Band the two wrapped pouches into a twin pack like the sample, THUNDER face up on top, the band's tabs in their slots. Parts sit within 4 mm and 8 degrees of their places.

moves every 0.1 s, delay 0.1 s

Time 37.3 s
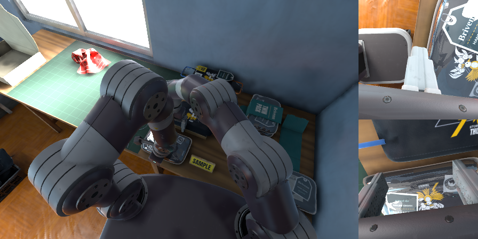C557 R492680357497600492592499460094e521580315 L476680318480598509541500591000e481556301

R500509498 L501510500498498492500
R500517499 L501518500499499496500
R500521499 L501521500
R500520498 L501520500
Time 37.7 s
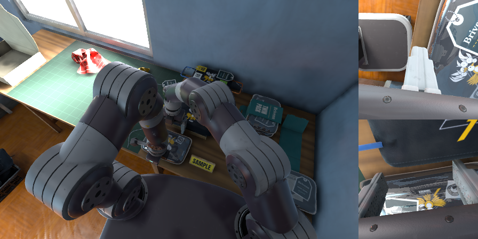C557 R491686357496600492592500461094e520584316 L477687318488599506539500592000e478561304

R500517497 L502516501
R500514496 L502513502
R499509495 L503507505
R498503494 L504502508
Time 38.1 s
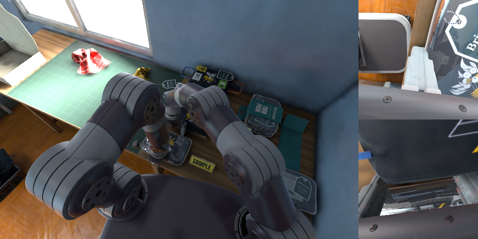C557 R491692357496600493592500461094e519587317 L477693319487599505539500592000e479566305

R498501492 L506500511
R498499491e498498498 L506499511e501501503
R498493491 L505493510e498496498
R498486492e499494498 L504485508e498488496
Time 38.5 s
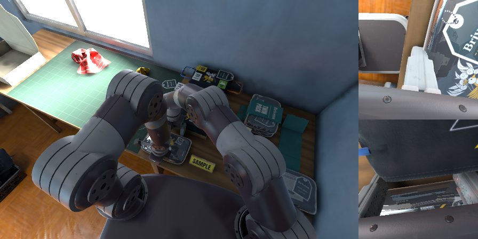C557 R491691356497600494592501461094e519586316 L478692321487599504539501592000e480567307

R499478493498500500500 L504476506
R500472493 L504470504
R501465494 L504464504
R503462494499502500500 L504461504502502499500
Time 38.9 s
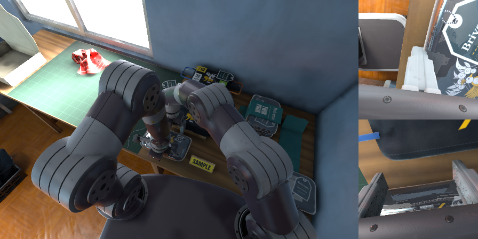C557 R491681355497600494592501461094e520579313 L478682322487599505539501592000e479557306

R510466493499506500500 L506464504502506500500
R517472491498510500500 L509471504501510500500
R521479490498512501500 L511478504501512500500
R522485491498512500500 L512484505501512500500
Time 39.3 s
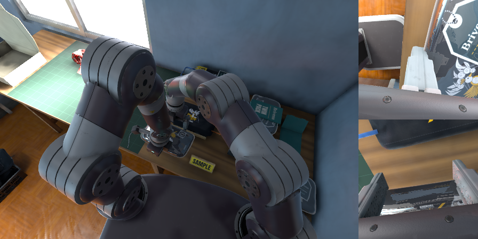C557 R495670354496600494588501452094e524571310 L480671323487599507548500588000e479547304

R518490492499510500500 L510489504502510500500
R513493493499508500500 L507492503502508500500
R506496494 L504495502
L503497502
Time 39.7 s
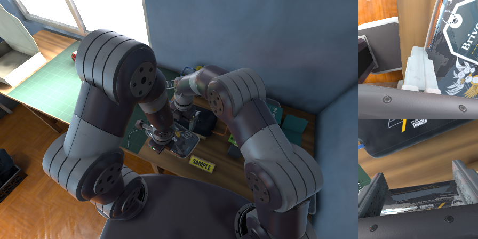C557 R502667352495600495581501441094e529565307 L483667324488599509559500580000e479544302

hold
L502498502501500500500
hold
R501498496499501500500 L503497501
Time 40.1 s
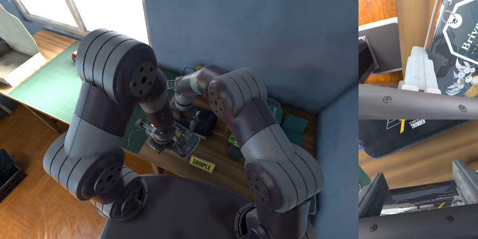C557 R502667352495600494581501441094e529565307 L483667324487599509560500580000e480544302

R506498494499504500500 L505497502501503500500
R512497492499507500500 L508496503502508501500
R520496489499512500500 L512494505504513502500
R526495486499516501500 L515493506505516502500
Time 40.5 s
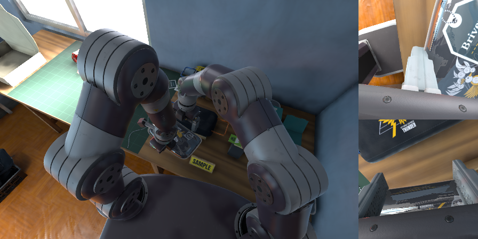C557 R506666351495600495576501435094e530564306 L484667324487599511565500576000e480543301

R529494483499519501500 L518493506505518503500
R530494483499519500500 L519493506506519503500
R530495483499519500500 L520493507506520503500
R529495482499519500500 L520493507507520503500
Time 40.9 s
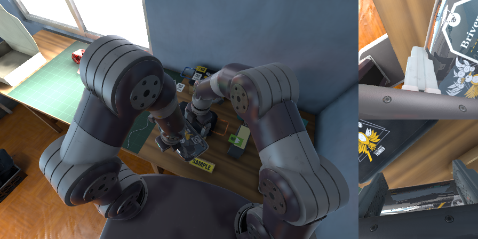C557 R519664346492600497554501416094e539557302 L491665326486597522585500553000e482544296

R528496481499520500500 L521494507508519503500
R527496481499519500500 L522494507508519502500
R526497481499519500500 L523494507508519501500
R525497481499519500500 L524495507508519501500
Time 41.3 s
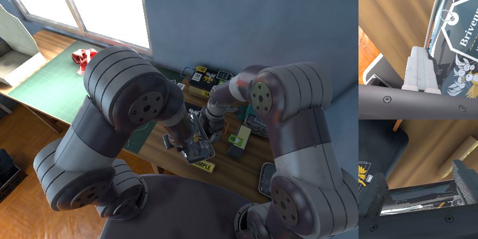C557 R531663339491600499528501404094e546552296 L498663329490593534596500529000e484545292

R525498480499519500500 L525495507508520500500
R524498480499519500500 L527496506507520500500e502505494
R524499480499519500500 L528496505507520499500e504505497
R523499480499519500500 L529497505506520499500
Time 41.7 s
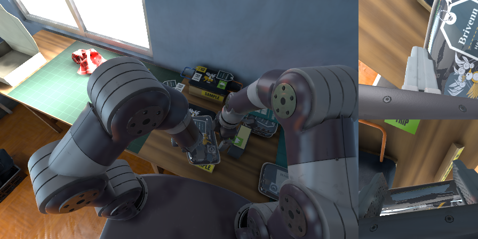C557 R542663332491600501501501400094e551549291 L508662332499590544600500501000e485547290

R523499479499520500500 L530497505506520499500
R522498479499520500500 L531497504505520498500
R521499479500520500500 L532497503503521498500
R521499479500520500500 L533497503502521498500
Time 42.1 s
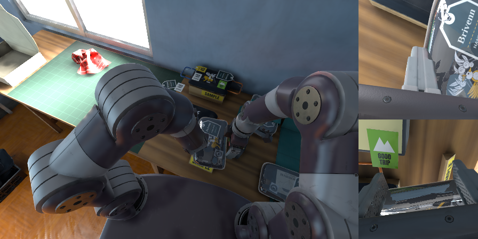C557 R551662325491600503476501403094e555547287 L518662333511587548597500477000e486549289

R521499480499520500500 L534497502501521499500
R520499479499520500500 L535497501501521499500
R520499480500521500500 L536497500501521499500
R519499480500521500500 L537497499500521499500
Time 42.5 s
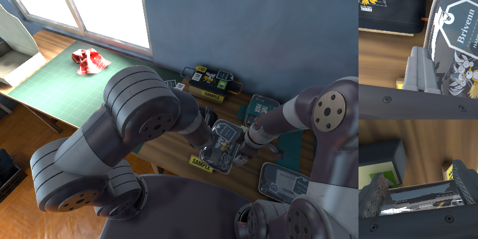C557 R560663317493600505449501414094e559545281 L531662335525587544586501450000e487551291

R518499480500520500500e508495491 L537498498500521499500
R518499481500520500500e509493495 L538498497500521499500e503505502
R517499481500520500500e509494495 L539497496500521499500
R517499481500521500500 L540497494500521499500
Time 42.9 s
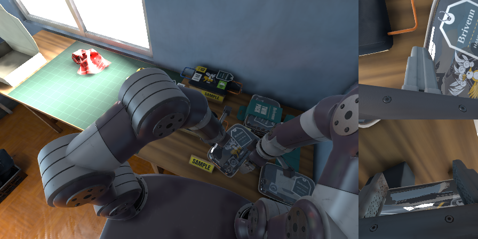C557 R568663309494600507427500432094e562543277 L546662334536587535568501427000e491554293

R517499481499521500500 L541497493500521499500
R517499482499521500500 L541498491499521499500
R517499483500520500500 L541498490499521499500e517510507
R517499483500520500500 L542498488500521499500
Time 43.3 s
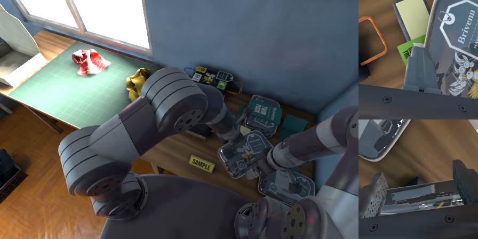C557 R577663300496600508408500460094e566542272 L564662332545587520541501409000e501558298

R516498484500520500500 L541497487500521500500
R516498484500521499500 L542497485500521500500
R517500484500521499500 L543499484499521500500
R517501484500520500500 L543500482499521500500
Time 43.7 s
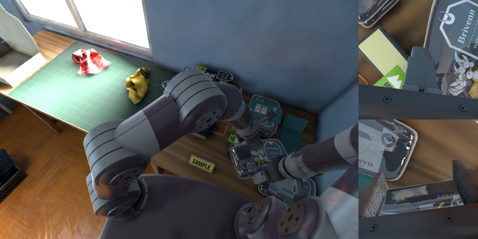C557 R584663293499600509401500488094e568541269 L581662327548588507513501401000e510562300

R518502485500520500500 L543502480499521499500
R518504485500521500500 L543504479500521499500
R518507485500521499500 L542507477500521500500
R519510485500521499500 L542509476499521500500
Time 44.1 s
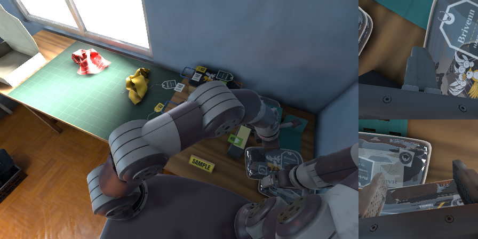C557 R591665287501600509401499517094e573543267 L598664320547588493483501401000e520571301

R520512485500520499500 L542511474499521500500
R521514485500518500500 L541515472500519500500
R523520483500513499500 L537521473500513499500
R524525483500507499500 L530526476499507499500
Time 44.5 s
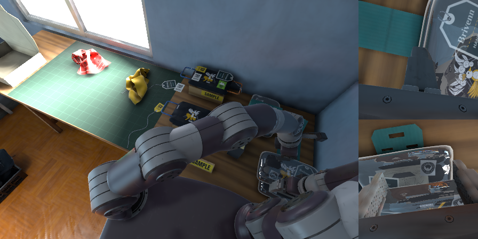C557 R600672280503600508409499541094e580549266 L615671310543589482459501409000e532589300

R517524489 L518525483
R509520495 L509522490
R504511499 L502513495
hold
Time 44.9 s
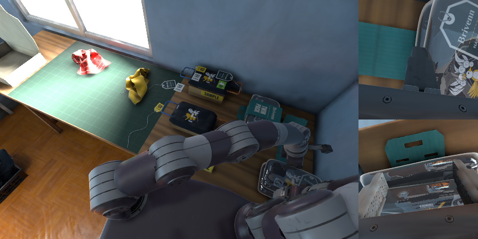C557 R605681277503600508410499543094e585556265 L620680307542589481458501409000e535599299

R501499501501500499500
R501498501
hold
hold
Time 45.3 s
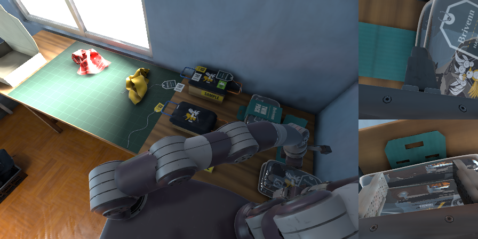C557 R605681276503600508409499542094e585558264 L620680307543588481458501409000e535600299

R501500501501498499500 L497502498500499500500
R502502502501497499500 L496506499500497500500
R502504502500497500500 L497508499499497500500
R501505501 L498508498
R499503497501499499500 L500505501
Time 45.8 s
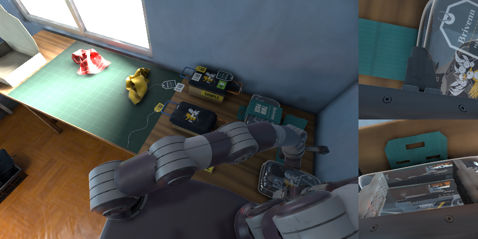C557 R606683277502600507408499539094e586559265 L620683307544588482461501408000e535601299

R497500494 L502500505
R495498491 L502497508
R495498491 L503497509
R497499494
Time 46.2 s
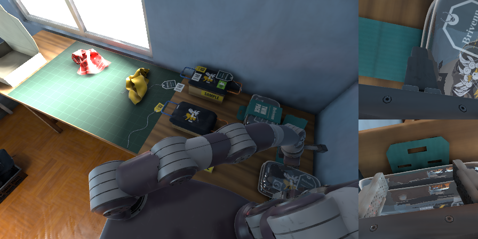C557 R605684274504600509408500539094e582560262 L621683310543588482461500408000e536605301

R498499497
hold
hold
hold
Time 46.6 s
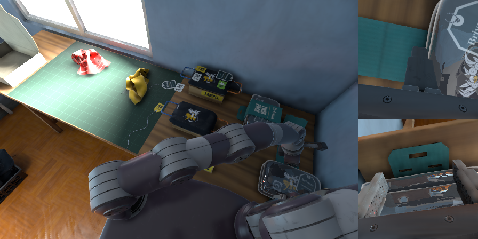C557 R604684273503600509408500539094e582560261 L622683311543588482461500408000e536606301

hold
R499499500 L498498500
R498499500
hold
hold
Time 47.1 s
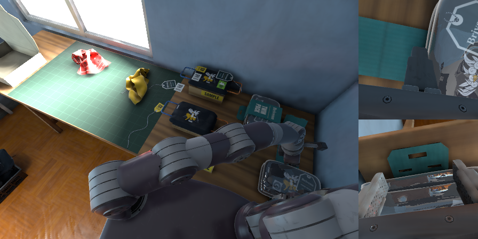C557 R604684273504600509408500539094e582560261 L621683311544588482461500408000e536605301

hold
R499490500 L498490499
R499480501 L497480500
R499472506 L492471504500499500500
R499470513500499500500e502472509 L483469508500498500500e496483501
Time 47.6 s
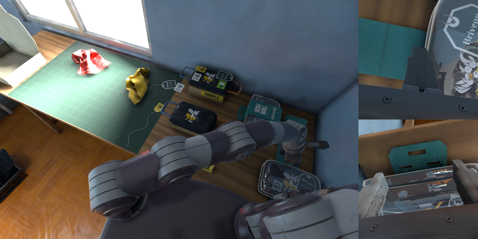C557 R604680273504600509408500539094e581557261 L621679311544588482461501408000e535602301

R498477524500498500500 L473474515500497499500
R497487533500498500500 L463485521500496499500
R497493538500497500500 L458491524499495499500
R497493539500497501500 L457492525499495499500
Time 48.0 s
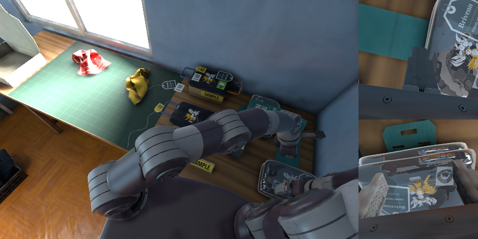C557 R603671284504600508407500537094e583548270 L610670318546587484465501406000e524587304

R497493539500497501500 L457492525499495499500
R497493539501497500500 L457492524499495499500
R497493537501497500500 L459492523499495500500
R498493536 L461492522500496500500
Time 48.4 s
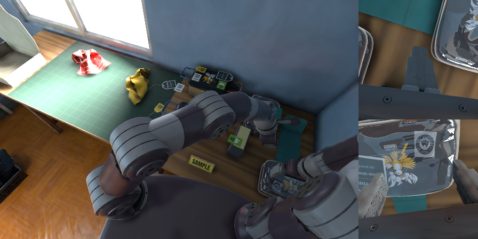C557 R602670298503600508406500533094e583546278 L595667327549586486471500404000e516579306

R498494529500498500500 L468494517500497500500
R498496520 L477496512500497500500
R498497510 L488498506
hold
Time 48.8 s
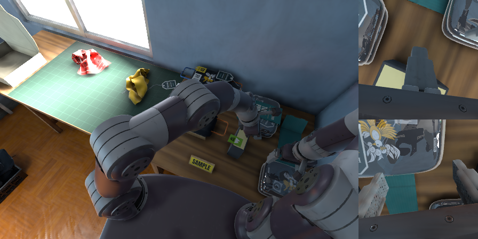C557 R602668310502600507405500531094e582547284 L582665334550586488476501403000e508574308

hold
hold
B496498495
B485494482
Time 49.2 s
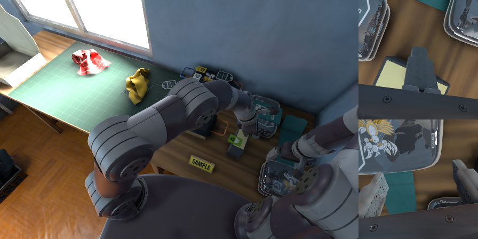C557 R601667311502600508405500531094e582546283 L581664335550586489477500403000e507574308

L499498498 B471489467
B464486459
B468487463
L499499499500500500500 B481492478
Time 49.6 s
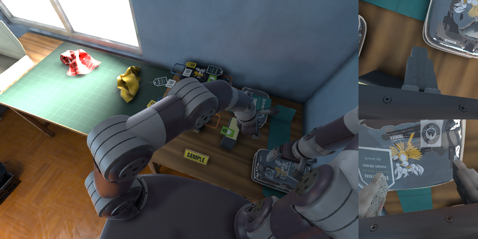C557 R601667310502600508405500531094e582546281 L581664334550586489477501403000e508573307

hold
L496502509
hold
hold
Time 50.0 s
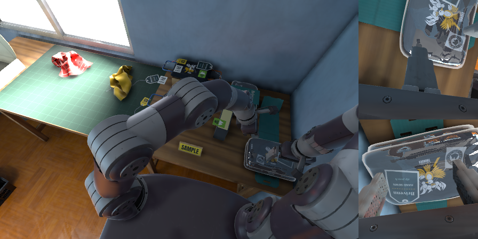C557 R601667311502600508405500530094e582546283 L581665335550586488477500403000e507574308

R501499495501500500500
hold
R499499500
hold
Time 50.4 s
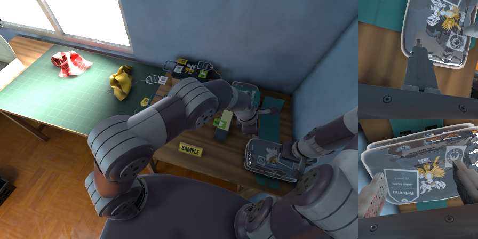C557 R601667311502600508405500530094e581547285 L581664335550586488477500403000e507574309

hold
hold
R502498508501503500476 L497499496499499499500
R505496520501507501500 L494499494499497499500
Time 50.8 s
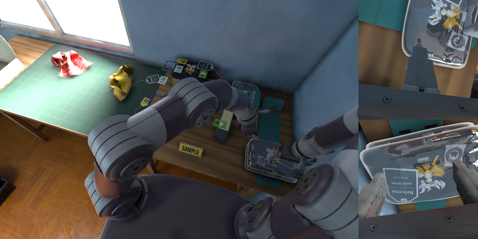C557 R602667311502600508405500531094e582547284 L581664335550586488477500403000e507573308

R509494534502512502500 L491499493498495499500
R512494543502516502500 L489500490497494498500
R515493549503518502500 L488500488496493498500
R515493551504519502500 L487500487496492498500
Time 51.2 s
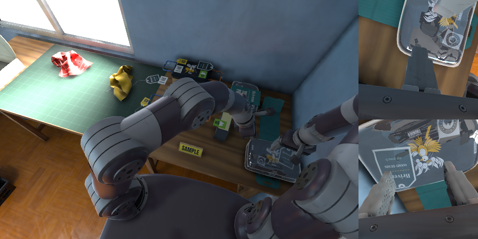C557 R605666324501600510411497545070e583549289 L578665332552584489483498401000e504572306

R516493553505521503500 L488500485496492498500
R515494554505524503500 L489502482496493497500
R515496553505528503500 L491503478496494497500
R515499553506532504500 L492504475496494498500
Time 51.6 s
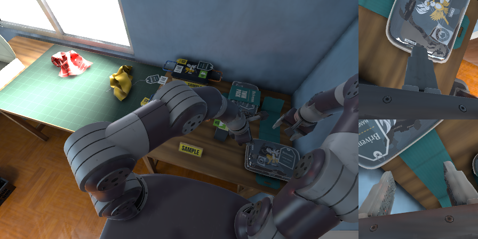C557 R612663348501599515432490572070e586557300 L573665325557582491495492400000e499570301

R515500551507535504500 L494504472496494499500
R514501549507536504500 L496505471497495499500
R513502548507537504500 L496506470497496498500
R513504546507536504500 L497507471497496498500
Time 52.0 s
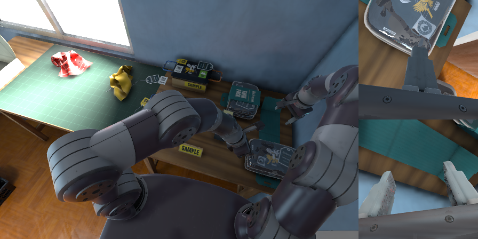C557 R617663366502598521469481593070e588565307 L572667315559580492503488401000e496570295

R512509545507532504500 L505513471498496499500e505509488
R512515542506526503500 L514520473498497499500
R511520536505519502500 L521526477
R509523531504513501500 L525527481
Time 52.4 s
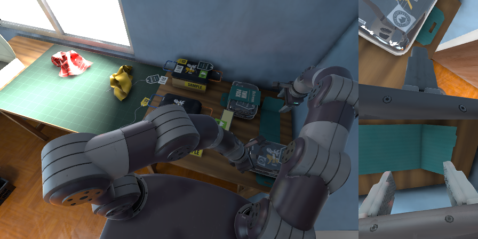C557 R623667385507596525514474596070e590579316 L574673304561579493508485402000e498574290

R506519523503508500500 L522522486
R503514515502506500500 L516516490
R501506508 L508508494
hold
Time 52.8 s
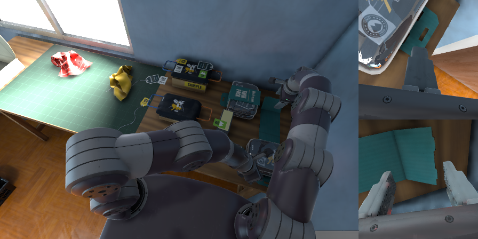C557 R625675395508596527528472592070e591595321 L582683297561579492508484402000e504584288

hold
hold
R499505500 L505506498
R499512502 L511513497
